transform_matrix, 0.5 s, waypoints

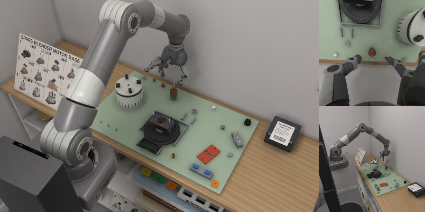R 706 -49 174, -2 5 -100, 9 99 4, 72, tips 0 -41 176, 30 124 157, 0 54 178, -30 124 157. Base. Camera -338 -505 1197, 61 31 -73, 43 -90 -2
matrix: -0.995 0.092 -0.024 0.706 0.091 0.995 0.046 -0.049 0.028 0.043 -0.999 0.174; gripper: 0.072; thumb: 0.000 -0.041 0.176; index: 0.030 0.124 0.157; middle: 0.000 0.054 0.178; ring: -0.030 0.124 0.157
base: 0.000 0.000 0.000

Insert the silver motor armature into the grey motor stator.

matrix: -0.996 0.091 0.002 0.726 0.091 0.995 0.048 -0.043 0.003 0.048 -0.999 0.164; gripper: 0.054; thumb: 0.000 -0.029 0.175; index: 0.030 0.124 0.158; middle: 0.000 0.048 0.178; ring: -0.030 0.124 0.158
